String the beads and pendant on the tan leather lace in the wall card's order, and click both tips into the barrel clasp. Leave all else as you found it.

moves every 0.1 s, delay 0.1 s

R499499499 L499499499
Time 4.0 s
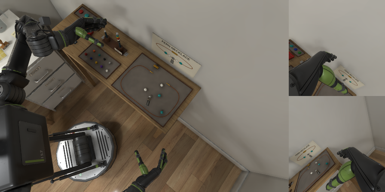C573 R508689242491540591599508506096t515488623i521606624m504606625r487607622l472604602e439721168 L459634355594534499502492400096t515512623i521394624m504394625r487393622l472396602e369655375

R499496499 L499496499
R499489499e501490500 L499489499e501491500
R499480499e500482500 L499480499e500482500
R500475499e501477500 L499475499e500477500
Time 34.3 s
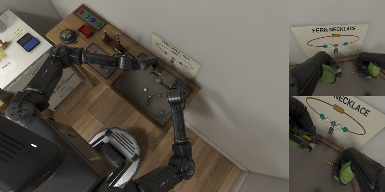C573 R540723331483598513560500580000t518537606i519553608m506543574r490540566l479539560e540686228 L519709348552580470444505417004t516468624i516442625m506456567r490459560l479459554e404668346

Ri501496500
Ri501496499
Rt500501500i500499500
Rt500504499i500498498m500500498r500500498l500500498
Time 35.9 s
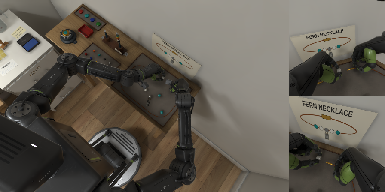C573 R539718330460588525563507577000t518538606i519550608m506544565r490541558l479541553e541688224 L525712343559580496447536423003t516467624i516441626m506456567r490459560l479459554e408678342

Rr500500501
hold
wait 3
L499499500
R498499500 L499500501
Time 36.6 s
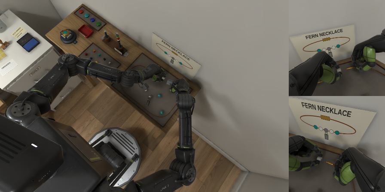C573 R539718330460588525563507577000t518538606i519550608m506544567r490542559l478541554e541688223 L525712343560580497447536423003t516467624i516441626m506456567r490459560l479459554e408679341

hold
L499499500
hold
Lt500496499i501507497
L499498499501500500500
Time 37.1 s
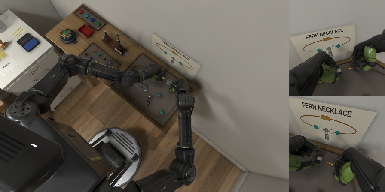C573 R539718330460588525563507577000t518538606i519550608m506544567r490542559l478541554e541688223 L525712343560580497447536423003t516467624i516441626m506456567r490459560l479459554e408679341

L502498495501501500500
L504497491501502500500
L505497491501503500500e507497500
L503497493e505496501
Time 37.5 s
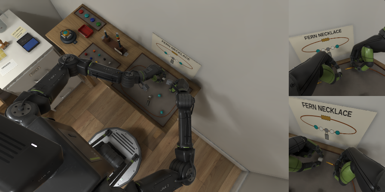C573 R539718330460588525563507577000t518538606i519550608m506544567r490542559l478541554e541688223 L526712341559580497445537425004t516468624i516443625m506456567r490459560l479459554e410679341

L501497496501501500500
hold
hold
hold
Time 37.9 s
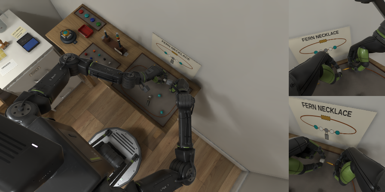C573 R539718330460588525563507577000t518538606i519550608m506544567r490542559l478541554e541688223 L527711340559580496444538426004t516468624i516443625m506456567r490459560l479459554e410678341

L501500499499503499500
L502500498499504499500
L503500497499503500500
L505499495
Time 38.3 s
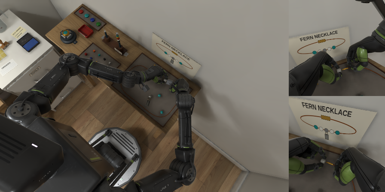C573 R539718330460588525563507577000t518538606i519550608m506544567r490542559l478541554e541688223 L528712339560580493441537428004t516468624i516443625m506456567r490459560l479459554e410678341

L506499493
L507499493
L507500493
L507500493
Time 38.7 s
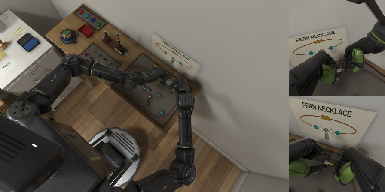C573 R539718330460588525563507577000t518538606i519550608m506544567r490542559l478541554e541688223 L532712336559580493441537428004t516468624i516443625m506456567r490459560l479459554e414679340

L506499493
L506499493
L503499496
hold
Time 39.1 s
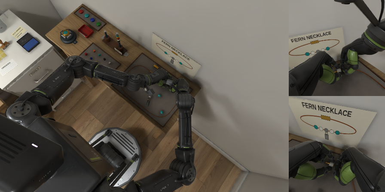C573 R539718330460588525563507577000t518538606i519550608m506544567r490542559l478541554e541688223 L535712334559580493441537428004t516468624i516443625m506456567r490459560l479459554e417680339

hold
hold
hold
Rt500502499i500498498m500500501r500500501l501500501
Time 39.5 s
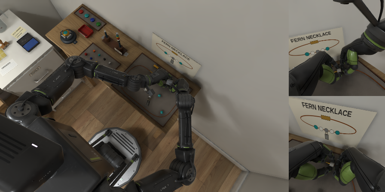C573 R539718330460588525563507577000t518538606i519550608m506544567r490542559l478541554e541688223 L534712334559580493441537428004t516468624i516443625m506456567r490459560l479459554e417680339

Rt500499500i500504499m500499503r500500502l500500502
Rt500495500i499510500m500500505 Lt501494499i501505499
Rt500493502i499511501r500500502l501498503
Rt500495501m500501503r500500502l501498503
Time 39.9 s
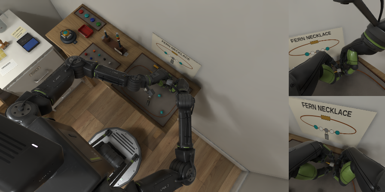C573 R539718330460588525563507577003t518534606i519559608m506544571r490542562l478540556e541688223 L534712334559580493441537428004t516468624i516442626m506456567r490459560l479459554e417680339

Rt500498500m500500502r500500502l501499503
Rm500500502r500500502l500500502
Rr500500502
R502495497l500500501 L501501499497501500500
R507489492r500499501 L503504499491502501500
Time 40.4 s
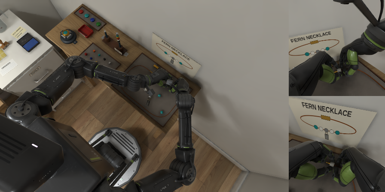C573 R539718330460588525563507577006t517532606i518562608m506544574r490541565l479539559e541688223 L534712334559580493441537428004t516468624i516442626m506456567r490459560l479459554e417680339

R512486487 L504506498486503501500e504492502
R516490484r500499501 L506506496484504501500
R517494483 L509505493486503503500
R518496482 L512503490490502504500
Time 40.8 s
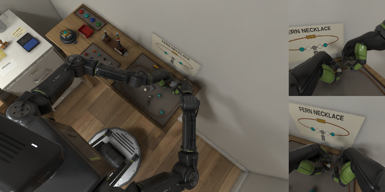C573 R545714325460588525563507577006t517532606i518562608m506544574r490540566l479539560e544686218 L537715333557578473437521425004t516468624i516442626m506456567r490459560l479459554e419676339

R516496483e507494486 L514501488494501504500
R514496486 L514501486496501505500
R509496490 L513500487497501505500
L511499489498501504500
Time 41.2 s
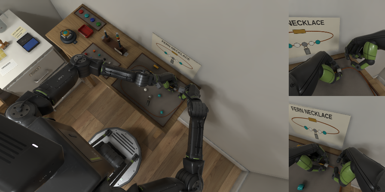C573 R551713319460588525563507577006t517532606i518562608m506544574r490540566l479539560e546684213 L543716328552578466435510425004t516468624i516442626m506456567r490459560l479459554e426674337

R499499499 L507499493499500503500
hold
L499499499
hold
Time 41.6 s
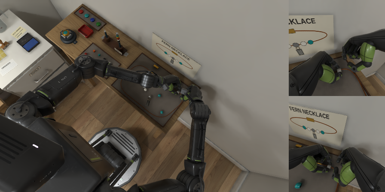C573 R553712318460588525563507577006t517532606i518562608m506544574r490540566l479539560e547684212 L546717325548580464434506425004t516468624i516442626m506456567r490459560l479459554e431672335

hold
hold
Lt500496499i501505499
Lt500499500i500502500
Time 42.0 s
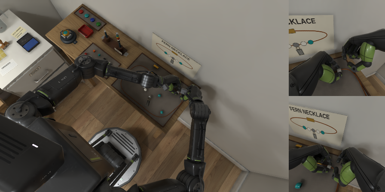C573 R553712318460588525563507577006t517532606i518562608m506544574r490540566l479539560e547684212 L546717325548580464434506425004t516468624i516442626m506456567r490459560l479459554e431672335

Lt500501500i500499500
Lt500503500i499497500
Lt500505500i499495500
Lt500507500i499491499m500500502r500500502l500500502
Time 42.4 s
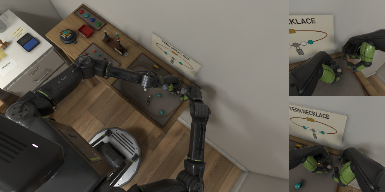C573 R553712318460588525563507577006t517532606i518562608m506544574r490540566l479539560e547684212 L546717325548580464434506425006t516470625i516440626m506456567r490459560l479459554e431672335

Lt499504500r500501504l500500503
Lt499501500i500496500m500500502r500501505
Li500499500m500500502r500501503l500500502
Lm500500502r500500502
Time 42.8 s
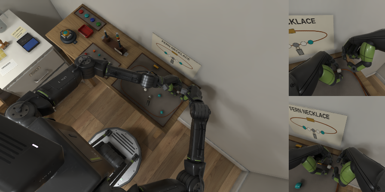C573 R553712318460588525563507577006t517532606i518562608m506544574r490540566l479539560e547684212 L546717325548580464434506425016t516475625i515432626m506456569r490460565l478459557e431672335

L498497500m500500502
L494486499500499501500m500500502r500500501l500501501e499491504
L488474496500497502500m500500502e495485508
L472477489502493505500m500500502e488487511
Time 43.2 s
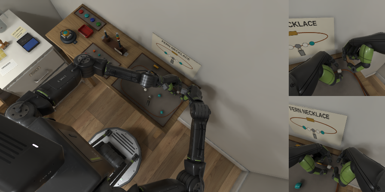C573 R553712318460588525563507577006t517532606i518562608m506544574r490540566l479539560e547683212 L544711324548580465436505423015t515474625i515432625m507457572r490460566l478460559e430669337

L457488484503489508500m500500502l501500501e484493511
L451495482503487510500m500500502e485496509
L453497483503488510500l501501501e489497506
L463499487502490508500e494498503
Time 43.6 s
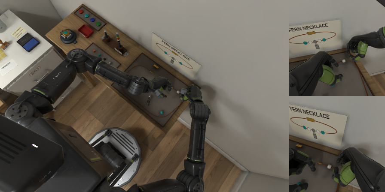C573 R552712318460588525563507577006t517532606i518562608m506544574r490540566l479539560e547684212 L528708318544586475448501415015t515474625i515432625m507457574r490460566l479460559e424667340

L473499491502493506500e498498501
R499500500 L485500495501496503500e499498501
Le501499500
hold
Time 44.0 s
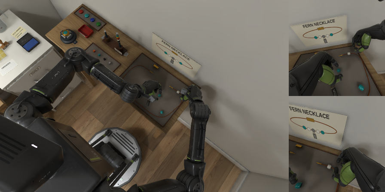C573 R553712318460588525563507577006t517532606i518562608m506544574r490540566l479539560e547683212 L519708315540590481456500410015t515474625i515432625m507457574r490460566l479461560e422666341

L499499499
hold
hold
L502505505500501501500
L504511509
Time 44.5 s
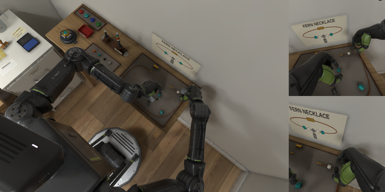C573 R553712318460588525563507577006t517532606i518562608m506544574r490540566l479539560e547684212 L519709316539590480456500410015t515474625i515432625m507457574r490460566l479461560e423666341

L504515509500501500500
L502516506
L500513502
L499507500
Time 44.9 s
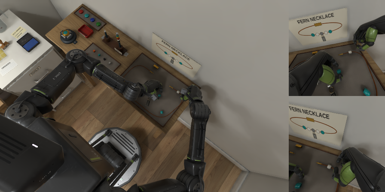C573 R553712318460588525563507577006t517532606i518562608m506544574r490540566l479539560e547684212 L521716319539590480455499411015t515474625i515432625m507457574r490460566l479461560e422669341

L498503499
hold
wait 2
Lt500495500i500505500
L499500500
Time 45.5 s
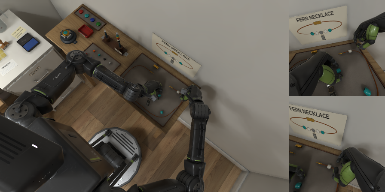C573 R553712318460588525563507577006t517532606i518562608m506544574r490540566l479539560e547684212 L521717318539590480455500411014t516474625i515432625m507457574r490460566l479461560e422670340

Lt499494500i500505500
Lt499495500i500505500
Lt499495500i500505500
Lt499494499i500506500
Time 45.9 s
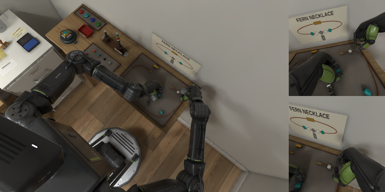C573 R553712318460588525563507577006t517532606i518562608m506544574r490540566l479539560e547684212 L521717318539590480455500411006t516468625i515438626m507457574r490460566l479461560e422670340

Lt499493499i501506500
Lt499495499i500504499
Lt500491497i501507497m500500498r500500498l500499498
Lt501487495i502511495m500500497r500500497l500500497
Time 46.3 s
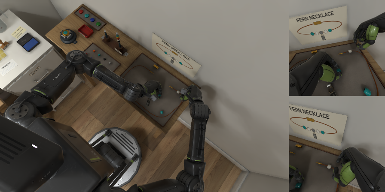C573 R553712318460588525563507577006t517532606i518562608m506544574r490540566l479539560e547684212 L521717318539590480455500411003t516467625i515441626m507457574r490460566l479461560e422670340

Lm500500497r500500497l501500497
Li502511496m500500497r500500497l501500497
L499493501m500500497r500500497
L499482503500501500500m500500497r500500497l500500498
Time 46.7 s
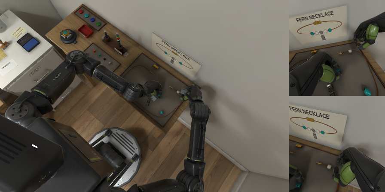C573 R553712318460588525563507577006t517532606i518562608m506544574r490540566l479539560e547684212 L521717318539590480455499411002t516466624i516441625m507456570r490460562l479461556e422670341

R494500502499499497500 L501476513500503497500t500490497i501509497m500500497r500500497l500500498e493486507
R486503507497497492500 L504481528499505493500t500494498i501506498m500500497l500499498e482490510
R479506512495495489500 L505490539498507490500t500495499i501505499m500500497r500499499e475496510
R476507514494495487500 L505497541498508490500i501506499m500500499
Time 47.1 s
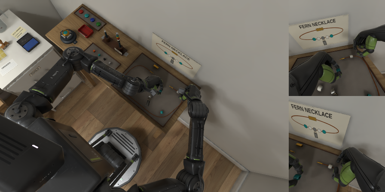C573 R550714320466591521561505579006t517532606i518562608m506544574r490540566l479539560e546684216 L522709326543587477450502413003t516466624i516440625m507456566r490460559l479460553e415666344

R478506513495495487500 L505499536498506491500t501493498i501507498r500498500l500499500
R481506510496495489500 L504499527498504493500t501491498i501509497m500499499r500499499l500499499
R487504506497497492500 L502499516499503495500t501493498i501507497
L501499506t501494499i501505499r499499499
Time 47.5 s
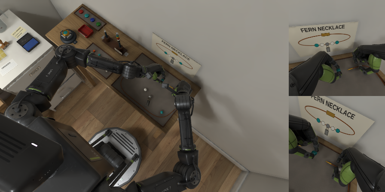C573 R542717325481597513556500583006t517532606i518562608m506544574r490540566l479539560e544684223 L525709340551581471443506418003t516466625i516441625m507455565r490459558l478459552e410667345

R498499500 Lm500500501r499499500l500500501
Lm500501502r500500501
Li500506498
hold
